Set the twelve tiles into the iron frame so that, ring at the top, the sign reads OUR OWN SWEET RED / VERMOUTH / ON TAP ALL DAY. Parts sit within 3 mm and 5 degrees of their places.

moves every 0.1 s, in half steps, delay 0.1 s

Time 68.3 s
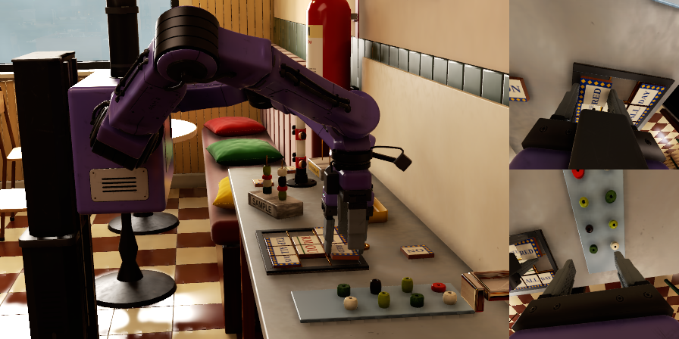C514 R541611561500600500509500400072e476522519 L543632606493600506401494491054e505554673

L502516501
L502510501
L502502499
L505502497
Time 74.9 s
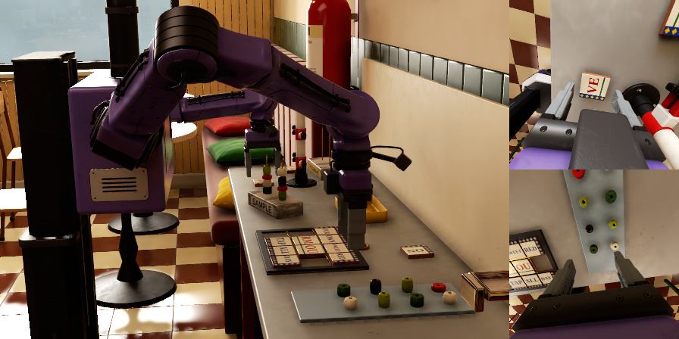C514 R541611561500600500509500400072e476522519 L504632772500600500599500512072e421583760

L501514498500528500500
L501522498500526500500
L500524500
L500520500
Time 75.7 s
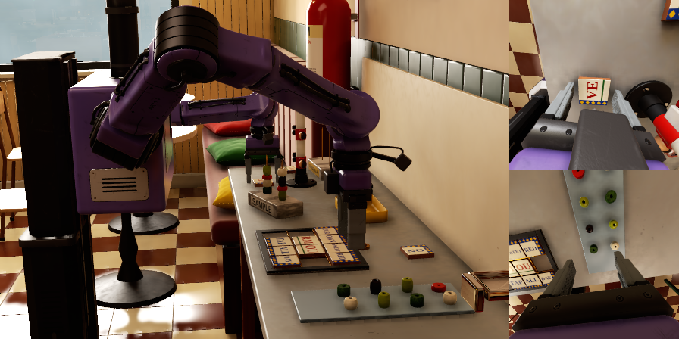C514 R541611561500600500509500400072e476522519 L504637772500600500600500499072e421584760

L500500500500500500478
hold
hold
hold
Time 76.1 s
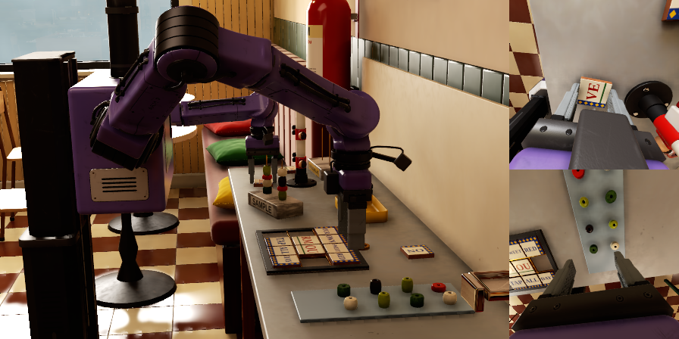C514 R541611561500600500509500400072e476522519 L504637772500600500600500499054e421584760

hold
L500498500500500500495
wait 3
R504500507500504500500 L500488500
R510500515500506500500 L500472500500502500500
R517500523498510499500 L501444496500510500500e503492503
R519500528500516500500 L501418488500524500500e505484505
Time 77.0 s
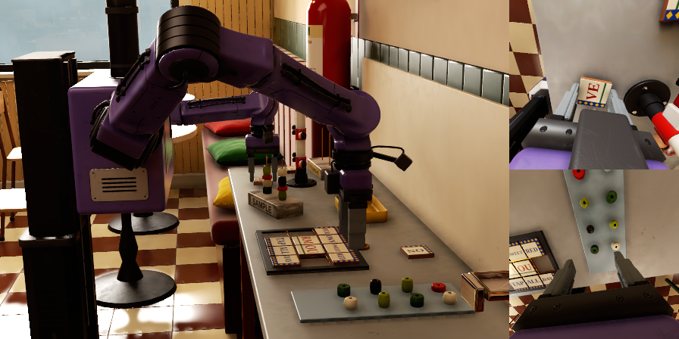C514 R541611562500600500507500400072e477521520 L504635772500600500600500498054e421584760

R522502533500522500500 L506388469500546500500e514474510
R529500539501528498500 L511372445499568502500e523462514
R533502546500534500500 L516370415499584502500
R540502552500538500500 L520382394499592502500
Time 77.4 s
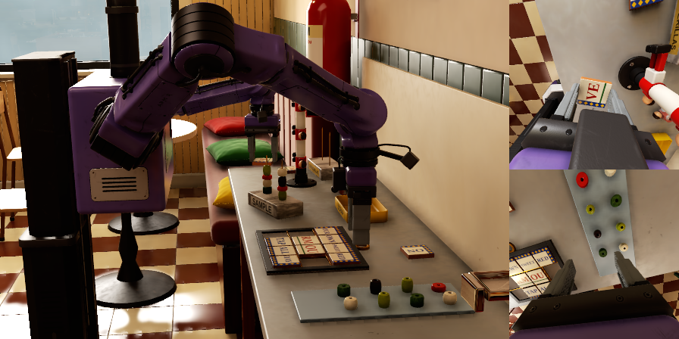C514 R545611568500600500495500400072e482521525 L505617767501600500597499475054e422580761

R542502559500542500500 L523400374499594502500
R544504561501542498500 L525418360499594502500
R544504561501542498500 L526436348498596499500
R544506561501542498500 L528452342497596497500
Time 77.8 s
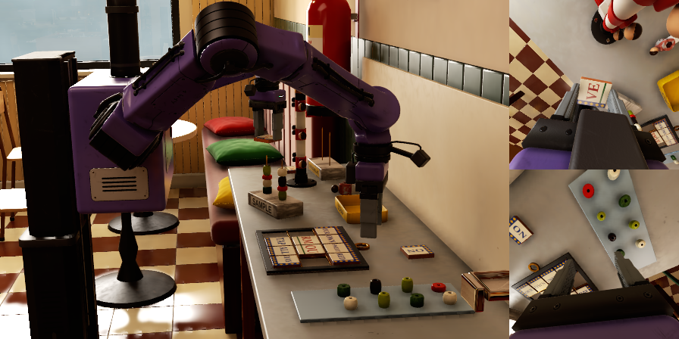C514 R553611578500600499470499404072e491521534 L508599746500600501568501427054e431570764

R544506561502542499500 L527466337497596497500
R544508561502542501500 L527480336497594497500
R544510561500542500500 L528492334497594495500
R544512561500542500500 L530504334497594495500
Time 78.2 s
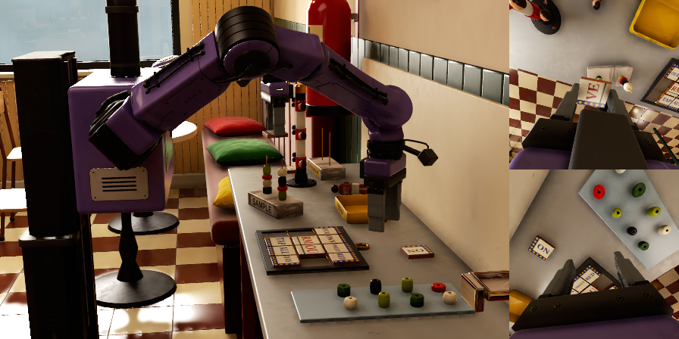C514 R561612588500600500447500415072e498523544 L513591719501600500517500401054e443554763

R542512561501542498500 L530516334497596495500
R542514561501542498500e528524567 L529528336497596495500e617444440
R542516559501542498500 L529540338498596493500e621468433
R542520559501542498500 L528554342498596493500e623488425
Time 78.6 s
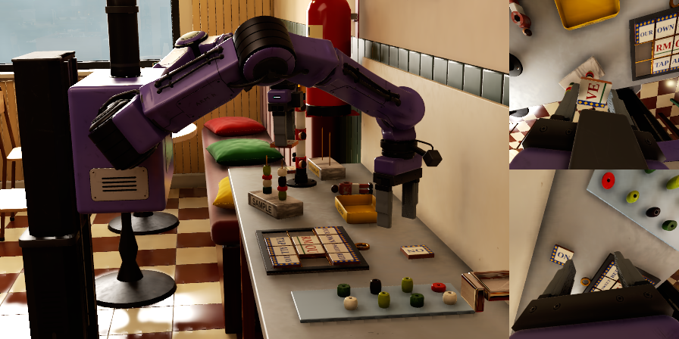C514 R569615599500600500426499432072e505527556 L518593690503600499460500408054e462539755

R542526559501542498500 L527572352498594493500e619508420
R541530556501542498500 L525588362498594491500e613532416
R536536551500540500500 L519608381500592492500e599554425
R531538546500540500500 L516618403500586492500e581568437
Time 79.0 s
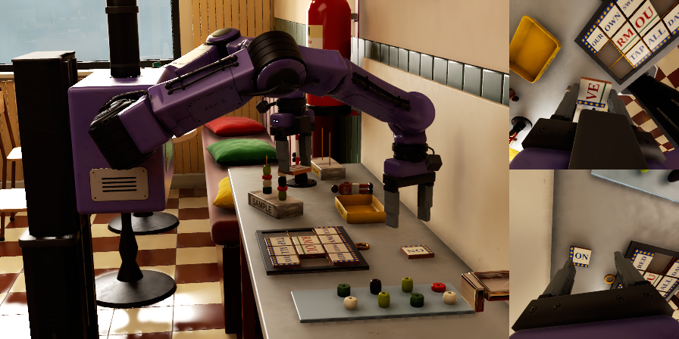C514 R576619610500600500411500454072e509535568 L522605663505600497417502445054e484539740

R526540536500538500500 L509616436500568494500e559574451
R519540528501534498500 L506600462499548496500
R512536518501528498500 L502574484499526496500
R507532512501522498500 L500548494
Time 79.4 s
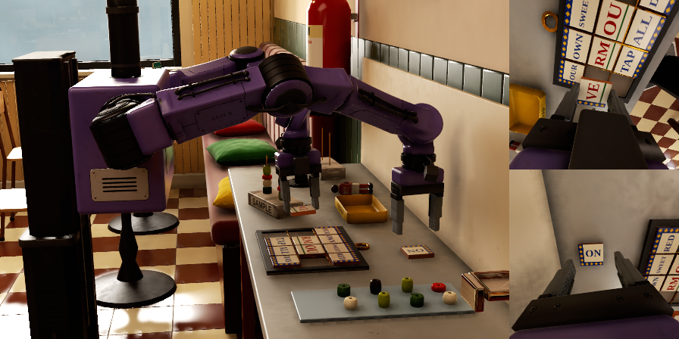C514 R581626617499600500403499476072e512544578 L524625650506600495401505486054e495550731

R505524503501516498500 L499528498
R501520502500510500500 L498514499500502500500
R500512500 L500506500
hold
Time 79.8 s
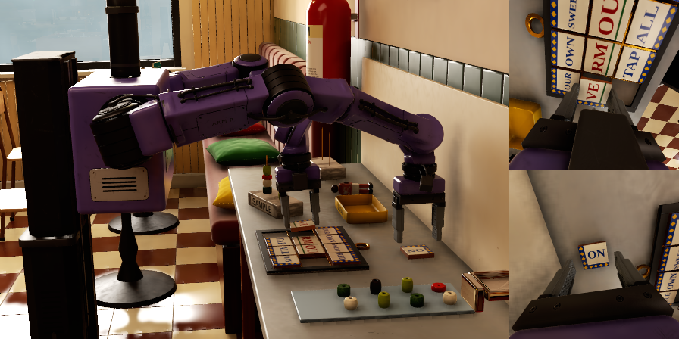C514 R582631618500600500401500487072e513549580 L524631649507600494401507491054e497554730

hold
L500500500
hold
R500502500
R500514500 L501502496499498502500
R500528500500498500500 L502506494
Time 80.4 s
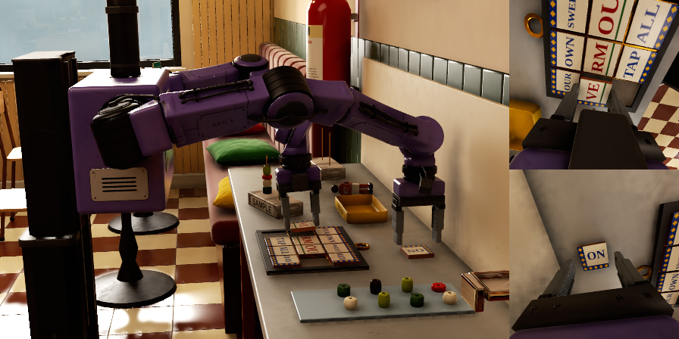C514 R582632618500600500401500488072e513549580 L524632649507600494401506492054e497554730

R500528500 L501512496
R500522500 L501516498
R500510500501498498500
L498506501
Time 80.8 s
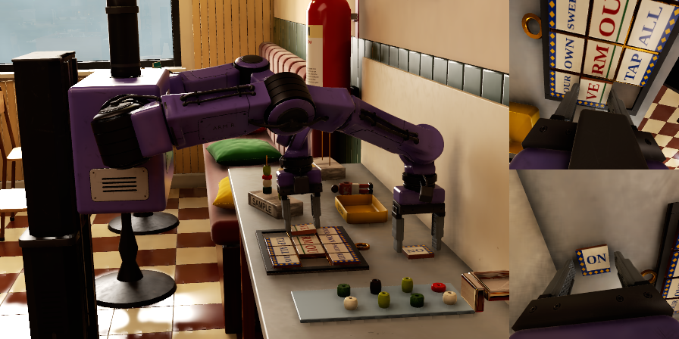C514 R583636618500600500401500487072e513552580 L525634649506600494401505491054e497555729

L495502503
R500498500500500500479 L495502505
L497504503507498498500
L500506500513498497500e511494480
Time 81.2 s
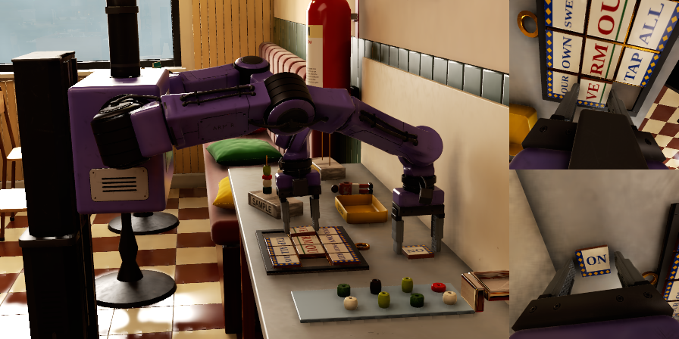C514 R582637618500600500401500486064e513552580 L524635649506600494401506491054e497555729

R500500500500500500495
hold
hold
hold
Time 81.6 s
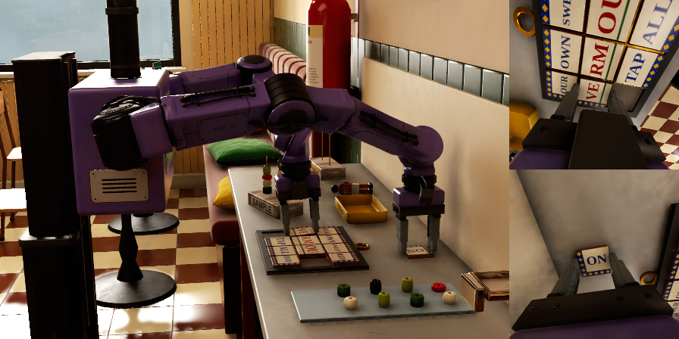C514 R583637618500600500401500486054e513552580 L524635649507600500401507490054e499555726

hold
hold
L500500500500500500510
L500500500500500500508
hold
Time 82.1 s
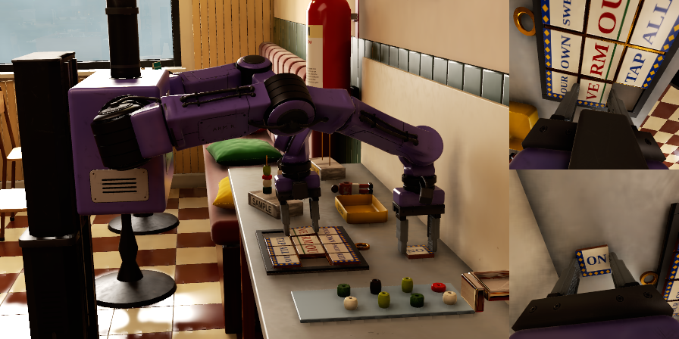C514 R583637618500600500401500486054e513553580 L524635649507600500401507490059e499555726

hold
R500492500 L498492499501500504500
R500480500 L496480499501500513500
R498470501 L496456499500498515510
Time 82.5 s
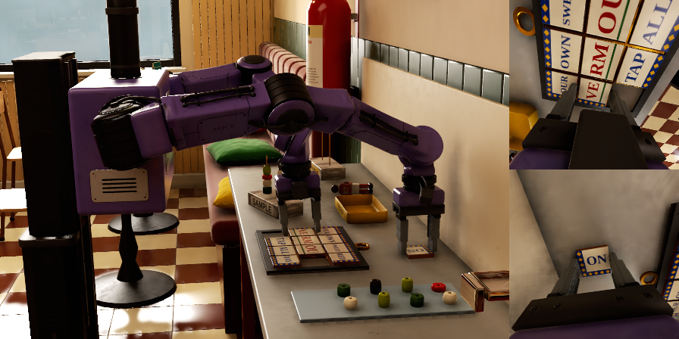C514 R583637618500600500401500486054e513552580 L524635649507600500401507490062e499555726

R493468502500498500500 L498430501499494510500e493468504
R484468504500492500500 L499398504497488503500e482450514
R475468508500488500500 L499372510498478501500e472434519
R463470513500482500500 L496362530496472499500e456428534
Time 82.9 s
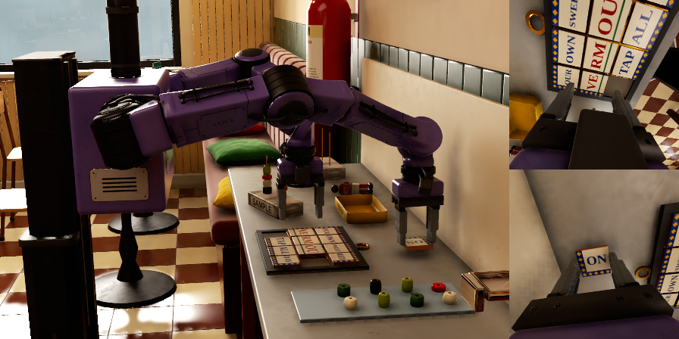C514 R582631618500600500401500485054e513548579 L524624649500600500401500487072e498549727

R454472519499476502500 L494366561496468499500e436436555
R446476523499470502500 L491390597496466499500e417458579
R439480527499464502500 L484422628496464499500e399486597
R435482526500460500500 L477454649496464501500e385514604
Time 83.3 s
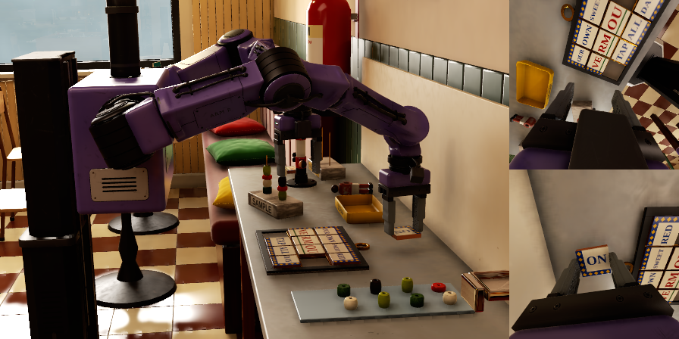C514 R574627621500600500404500471054e511540577 L523601658502600497405501469072e487538736

R433486526500458500500 L470476658498464499500e376536601
R431488525500458500500 L465488660498464499500
R431492525498458499500 L463494660498464499500
R431494527498458499500 L461498659498464499500
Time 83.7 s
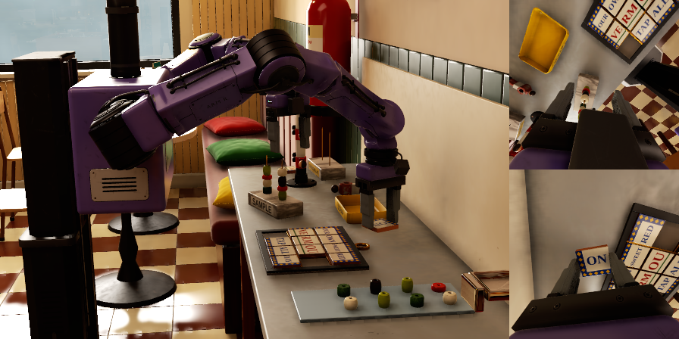C514 R563624626501600500414500448054e508532574 L519594685504600495414500449072e466543754

R433496528498458499500 L460500659498466499500
R433496528498458499500 L460502659499464498500
R431498525498458499500e483472508 L460502659499464498500
R431500525497458497500 L459502661501464498500
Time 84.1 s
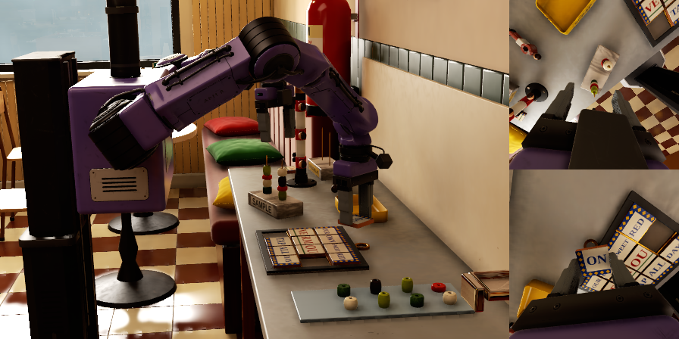C514 R551623631501600499431500428054e506527573 L513594713506600493427500432072e442557764

R431500527496458499500 L459502661500464500500
R433502528496458499500 L463502662501464498500
R433502526496458499500 L465502662499464498500
R433504526498458499500 L469502663501464498500
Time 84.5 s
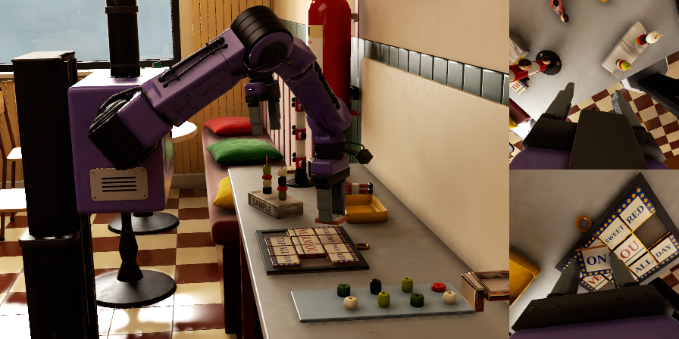C514 R538623636503600497452499412054e503523576 L506594741510599493443499418072e426572763

R431504525498458499500 L473502664501464498500
R431506527496458501500 L480504667501464498500
R433506526496458501500 L490504667501464498500
R435508526496460501500 L506506665501464496500
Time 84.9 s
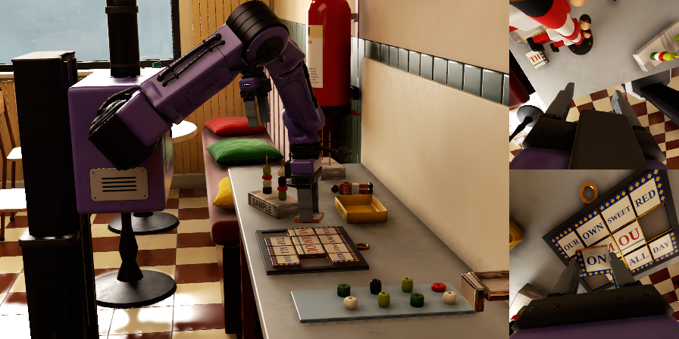C514 R526624641505600496476498403054e501521578 L502594770513599494462499407072e421576762

R442510524496464499500 L527508662501464496500
R447510521496470499500 L556516646501464496500
R454512517496476499500 L588530621503464497500
R463512513498482499500 L602556589505464497500
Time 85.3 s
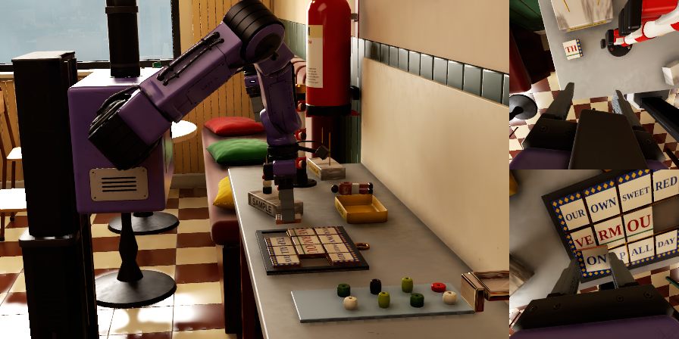C514 R515626646506600495499495400054e499520583 L506595798516599495483497402072e428571764

R473516509499488502500e494500521 L599590555507462496500
R482518506e497504518 L577620531505464495500
R491522504500498500500e500508515 L546640514506466493500
R496522501 L520636510503470495500
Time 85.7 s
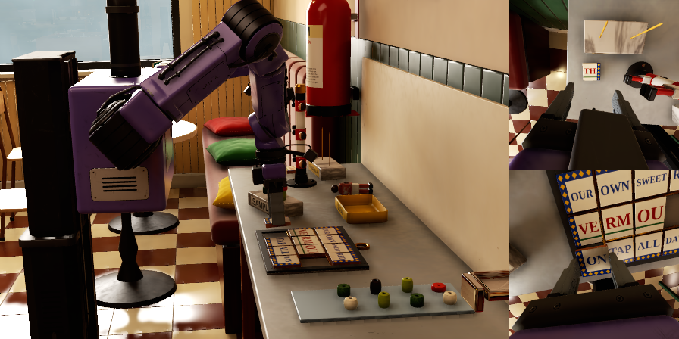C514 R510628648506600494508494401054e498520587 L523609809518598500505499400072e443559764

R498518499 L507616506503478495500
R500510500 L501578502503486497500
L498542499
L498516499
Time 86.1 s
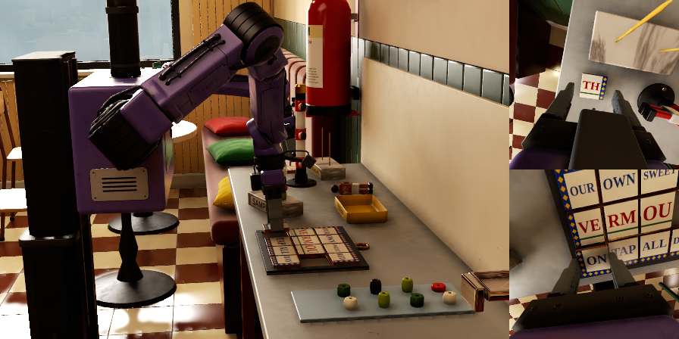C514 R509632648507600494508493401054e499522588 L526629810520598504519500402072e445561764

hold
hold
hold
R501508498500498500500 L500514500
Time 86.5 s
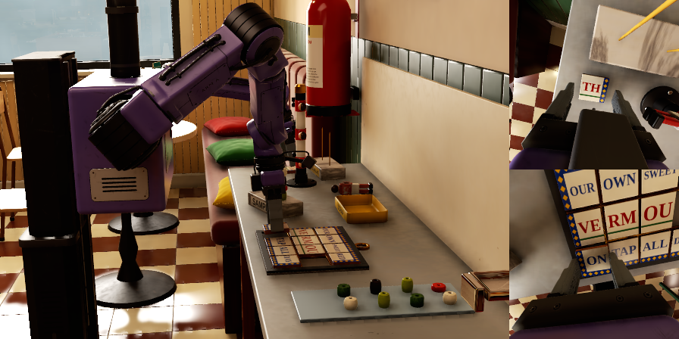C514 R510632648507600494508494401054e499522588 L526632810521598504520500402072e445561764

R499516498 L500526500
R499516498 L500530500
L500522500
R497502503
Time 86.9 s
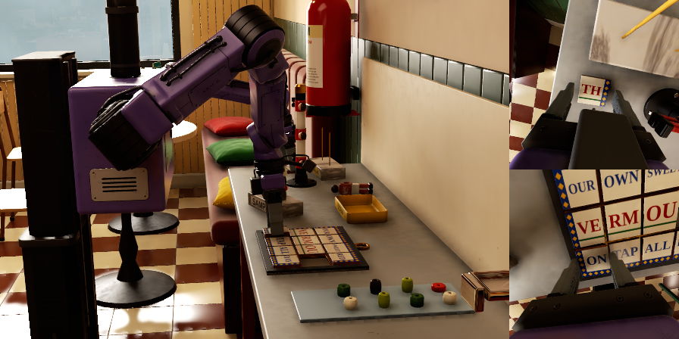C514 R510634648507600494509493401054e500523589 L526636810521598504520500402072e446561763

R495500505 L498502499500500500478
R495504503500500506500
R500508500499500512500
R500508500499500512500
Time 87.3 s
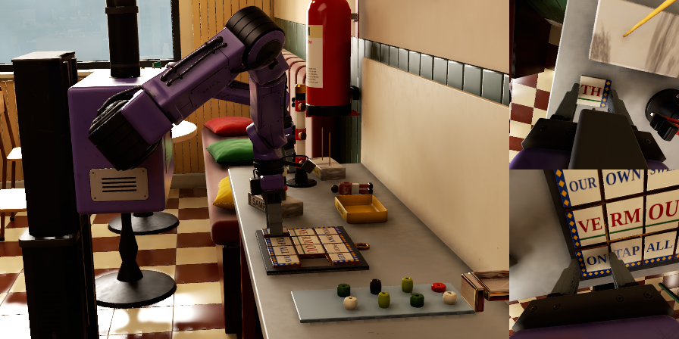C514 R509634648505600494509493401054e500523589 L526636810520598504520500402054e447561763

R500504500
L500500500500500500495
hold
hold
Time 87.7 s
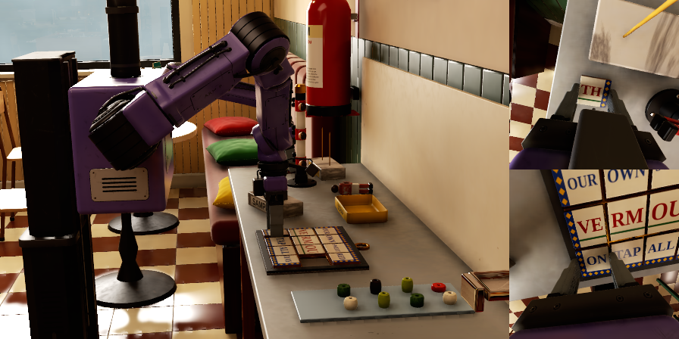C514 R509635648501600493509493401054e502526588 L526636810520598504520500402054e447561763

hold
hold
R500500500500500500510
R500500500500500500508
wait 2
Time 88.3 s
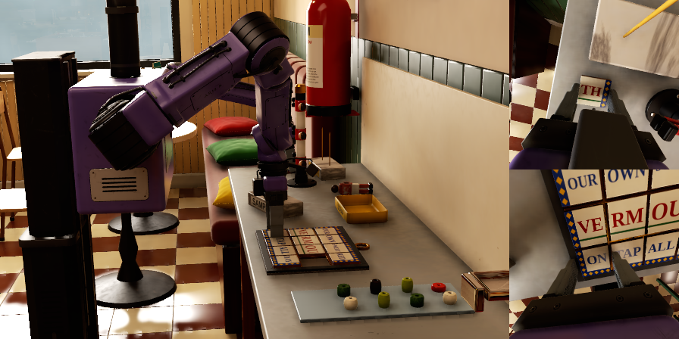C514 R509635648501600493509493401062e502526589 L526636810520598504520500402054e447561763

R500492500504500501500 L500492500
R499480502512500501500 L500480500
R499470502514500502510 L501456498
R501468498 L499428498
